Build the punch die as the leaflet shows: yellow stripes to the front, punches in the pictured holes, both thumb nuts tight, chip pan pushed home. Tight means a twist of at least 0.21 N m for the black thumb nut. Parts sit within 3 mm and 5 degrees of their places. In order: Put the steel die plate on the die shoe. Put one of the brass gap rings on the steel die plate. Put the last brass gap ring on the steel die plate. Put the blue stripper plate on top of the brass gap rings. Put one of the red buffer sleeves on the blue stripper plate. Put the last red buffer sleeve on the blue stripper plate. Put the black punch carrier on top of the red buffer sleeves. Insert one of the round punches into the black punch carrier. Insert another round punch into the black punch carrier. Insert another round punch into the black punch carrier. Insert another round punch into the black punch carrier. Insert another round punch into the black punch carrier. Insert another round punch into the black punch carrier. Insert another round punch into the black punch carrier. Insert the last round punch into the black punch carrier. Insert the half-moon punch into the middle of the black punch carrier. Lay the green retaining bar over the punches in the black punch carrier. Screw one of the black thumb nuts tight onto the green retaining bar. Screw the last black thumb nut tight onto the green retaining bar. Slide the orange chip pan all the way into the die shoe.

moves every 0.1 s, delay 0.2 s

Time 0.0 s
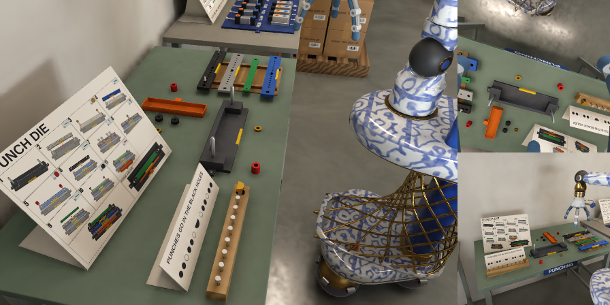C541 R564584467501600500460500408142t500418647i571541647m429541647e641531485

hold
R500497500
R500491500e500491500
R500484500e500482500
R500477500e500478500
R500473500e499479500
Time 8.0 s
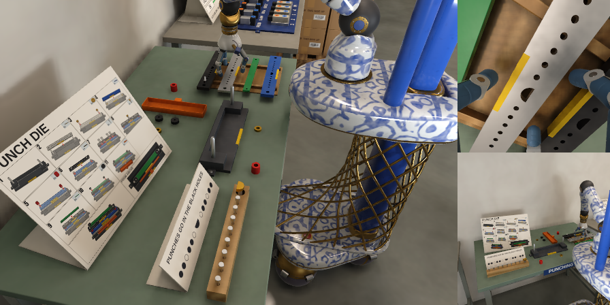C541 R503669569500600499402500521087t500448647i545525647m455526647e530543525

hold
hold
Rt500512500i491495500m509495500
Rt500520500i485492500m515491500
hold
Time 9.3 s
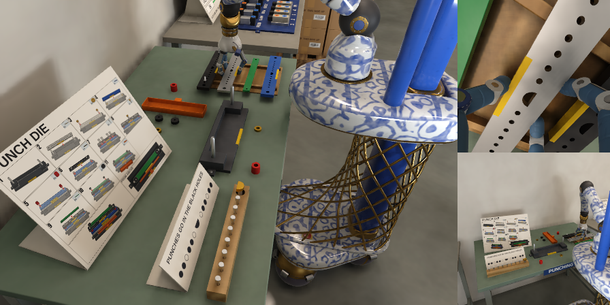C541 R503670569500600499402500521057t500464648i530523648m471522648e530544526

hold
R500497500500501500500
R500492500
R499485499
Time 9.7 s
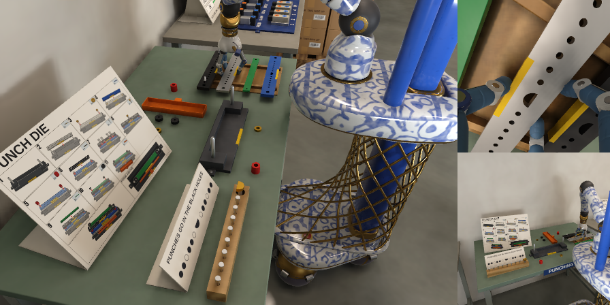C541 R503670569500600499402500521057t500465647i529524648m470522647e530544526

R498479494
R492480480
R485480465
R480481456
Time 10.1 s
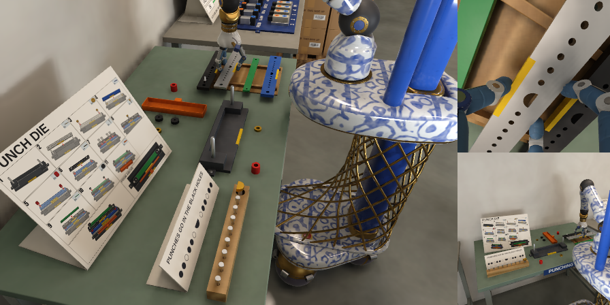C541 R502664567499600499402499521057t500465647i528525648m469522647e532541524

R480484453
R480486454e501495467
R481485453e502495467
R484485451e505494469
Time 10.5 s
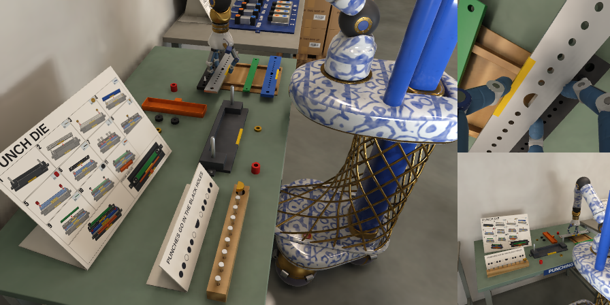C541 R493658547500600500402500521057t500466647i528525648m469522647e533536511

R487485451e508493471
R491485451e511493473
R494484450e513492473
R499485449
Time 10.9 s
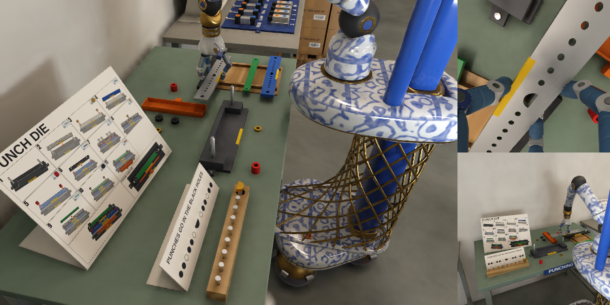C541 R487652526500600500402500522057t500466647i528525648m469522647e535534496

R503485450
R507485450
R509485451
R512485451
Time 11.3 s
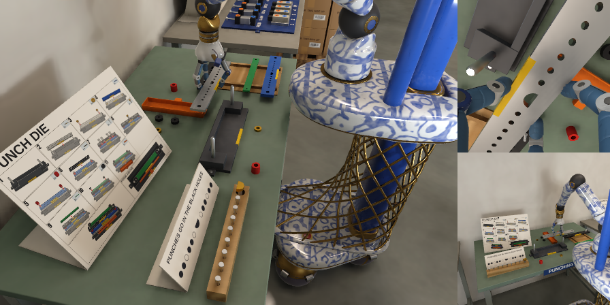C541 R487647504500600500402500521057t500466647i528525648m469522647e542530485

R513486451500499501500
R513486451
R513489455
R509500467499500499500
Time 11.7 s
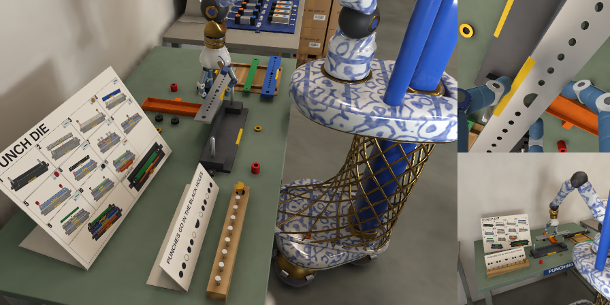C541 R492642482499600500402499521057t500466647i528525648m469522647e552526476

R505511483e497508488
R502510494
hold
hold
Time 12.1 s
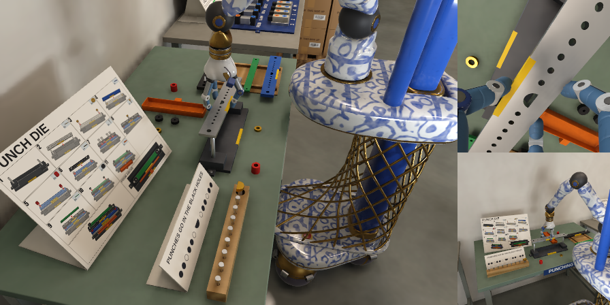C541 R495644470500600500402500521057t500466647i528525648m469522647e556526470

hold
hold
R501497501499499500500
R501497502499498500500
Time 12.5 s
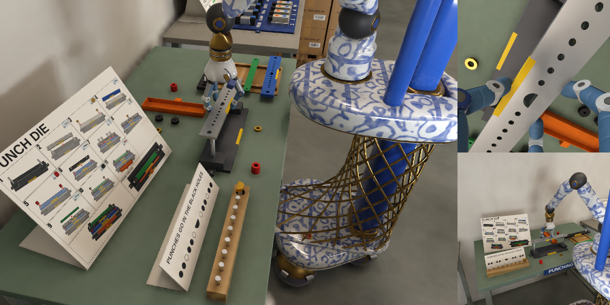C541 R495644470500600500402500521057t500466647i528525648m469522647e555527470

R500497501500498500500
R500497501500498500500
R501497501
R501497502499499500500
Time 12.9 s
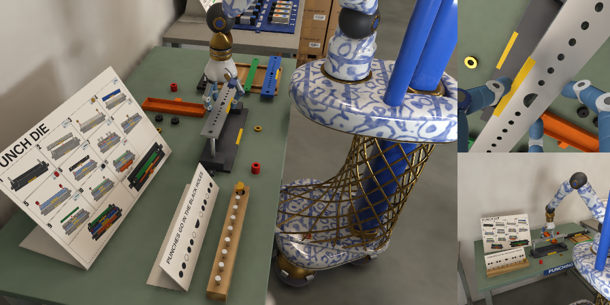C541 R496644471500600499402500518057t500466647i528525648m469522647e555526470

R501498501499498500500
R501501501
R500504501
R500504500
